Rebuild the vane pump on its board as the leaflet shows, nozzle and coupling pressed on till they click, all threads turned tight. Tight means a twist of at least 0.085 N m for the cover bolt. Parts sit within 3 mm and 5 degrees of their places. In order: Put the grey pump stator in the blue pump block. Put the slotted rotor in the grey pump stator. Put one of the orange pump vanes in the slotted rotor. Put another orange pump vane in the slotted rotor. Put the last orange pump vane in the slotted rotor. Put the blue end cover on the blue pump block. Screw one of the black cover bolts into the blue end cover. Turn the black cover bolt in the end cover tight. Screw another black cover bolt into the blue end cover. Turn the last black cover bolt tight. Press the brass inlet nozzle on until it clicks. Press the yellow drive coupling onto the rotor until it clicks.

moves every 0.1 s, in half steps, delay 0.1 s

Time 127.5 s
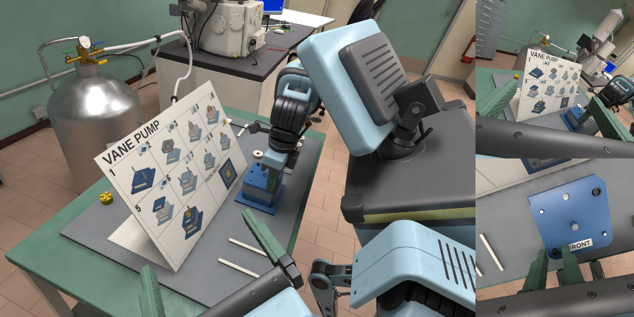C539 R534624380499600500546501589022e569560448 L495566293460515590585468543110e544628230

R524482551500498500500e506546564
R533496580500498500504e521550585
R536504596500496500500
R536506599
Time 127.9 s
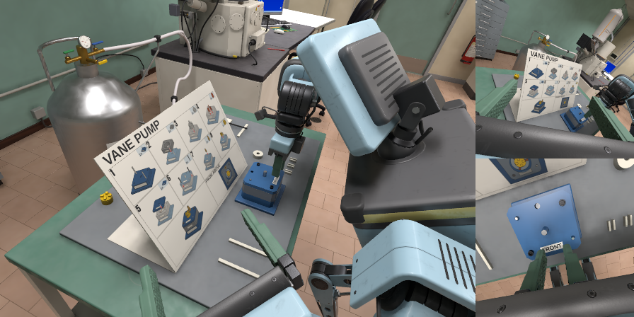C539 R539621393499600499545501589026e571568460 L495566293460515590585468543110e544628230

R533510599502496499500
R528512601502496499500
R522514603502496499500
R519516603
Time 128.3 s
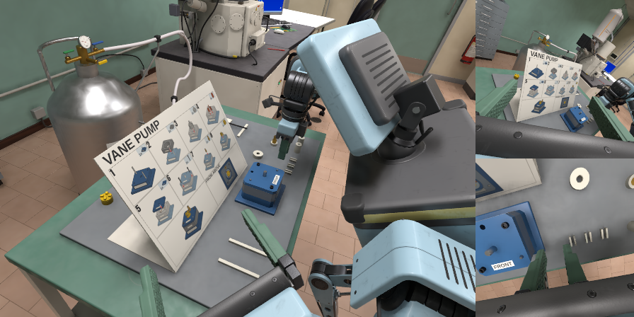C539 R546623415499600499542501591026e585574479 L495566293460515590585468543110e544628230

R513516603502498499500e575528552
R508518603500496500500
R503518604500496500500
R499520599502496499500
